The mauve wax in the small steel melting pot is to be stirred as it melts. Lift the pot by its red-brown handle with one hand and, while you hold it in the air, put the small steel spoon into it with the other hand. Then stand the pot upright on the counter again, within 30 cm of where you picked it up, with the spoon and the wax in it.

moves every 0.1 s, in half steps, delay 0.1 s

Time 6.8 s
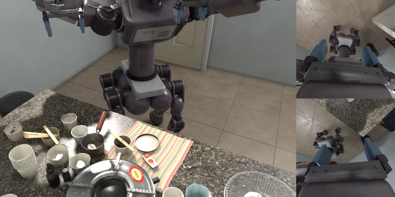C536 R430580451500600501405500469094e368551508 L538583493500600500405500469094e624551504

hold
R500510497 L500508497e497538473
R503528494503500500500e506518495 L502528496503500500500e488604429
R503546492504500502500e509534495 L502548493e477656396
R503554492e507544499 L506564486507500502500e474662401
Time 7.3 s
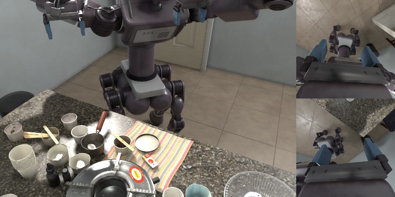C536 R431584450500600502405500469094e369552508 L538587493499600501405500469094e623560498

R499544501e503546509 L506566483508500503500e485630434
R497528511496500498500e500546511 L505558487508500503500e498590463
R497516508e497540508 L503542489507500502500e502554479
R497506503499500499500e497524503
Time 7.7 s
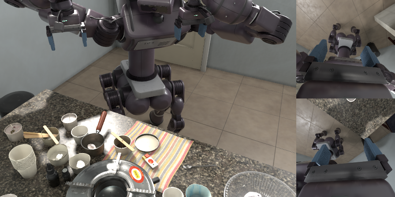C536 R431592450499600501405500469094e370561509 L540599490497600507405499469094e620588483

hold
hold
hold
hold
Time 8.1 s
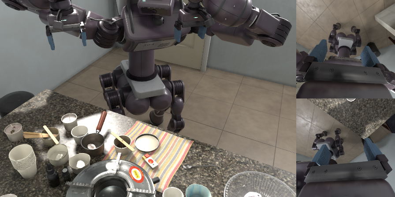C536 R430592451500600500405500469094e369564509 L539600490497600508405500469094e620590482

R504506496499502499460 L500504489500496500460e504496504
R509510492496504498460 L502506476500492500460e512494510
R519524479494508497460 L505516449501484501460e521486519
R527536467493512493500 L508524427501478504500e525478526
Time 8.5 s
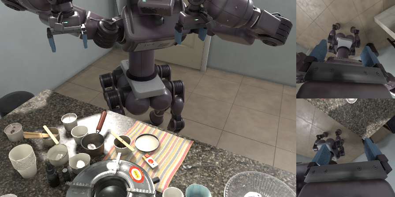C536 R431594449501600499404500471090e369564509 L540601486497600508406500465094e621590483

R535546459489518488463 L509526410500472506460e522472526
R541552451486520488500 L509528398498468504463e512488513
R544556448485522487500 L509532393500466503500e500508497
R544558445486522485500 L511534391500466503500e491520487
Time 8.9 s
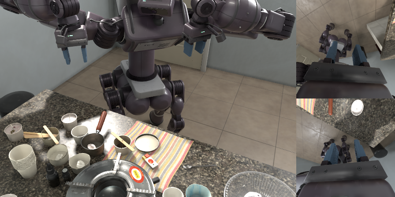C536 R439603440507599491402505483046e370565502 L541607467493599508415498447037e625586487

R546558446485522487500 L511532391500468503500e488522484
R546558446485522487500 L509530393498468504500e482520481
R544562448485522487500 L509532393498466504500e481522480
R540564449485522487500 L509532393498466504500e475520476
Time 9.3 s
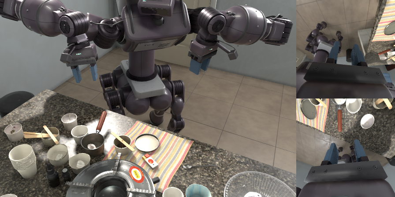C536 R448616429513597479401513497046e371569491 L543614445489599506430496429036e622590484

R537566455485522487500 L509532393500466503500e471518475
R530568461486522485500 L508532391500466503500e463514472
R521566475489518488500 L508532391500466503500
R509558489490512493500 L509532393498468504500
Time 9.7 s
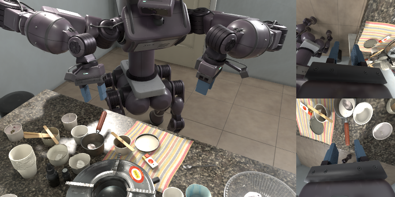C536 R455630421518593467403522511046e373575481 L545620423485599504449496414036e616593479

R503542497493508496500 L509532393498468504500
R499526499 L508532391498466504500
R499512499499502499500 L508532391500466503500
L508532394498466504500
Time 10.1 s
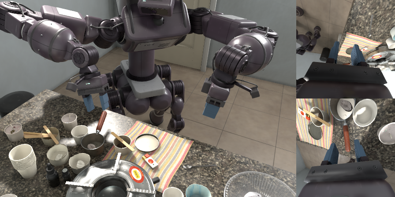C536 R455637420519591463404525515046e373576479 L546627401482598500470495405036e606596472

L508536403498468504500
L507540411498468504500
L504550428500470503500
L503564451500470503500
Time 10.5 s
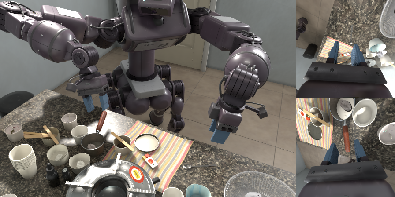C536 R455638420519591463405526515046e373576479 L548634382480598496493495400036e589599466

L500564473499476501500
L500550489499484501500
L497526497499492501500
hold
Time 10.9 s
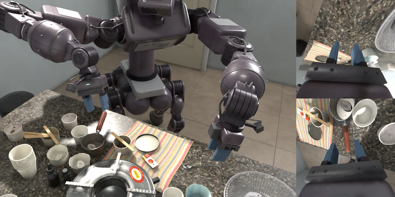C536 R455638420519591463405526515046e373576479 L548645377479598494507495400036e581604464

hold
hold
R501504501500500500490 L500502500500500497488
R503512500 L503508500502500493500
R506522500 L503516500503498486500
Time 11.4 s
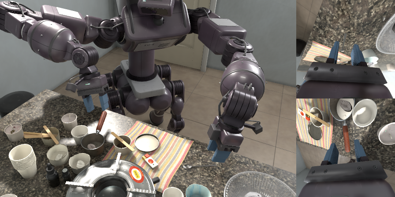C536 R455638420519591463405526515046e373576479 L548646377479598493508495400036e582605464

R506532500500502500500 L503522503506498480500
R510542502 L504530504508498476500
R511548500 L506536503507498475500
R513546499 L504540502505498482500
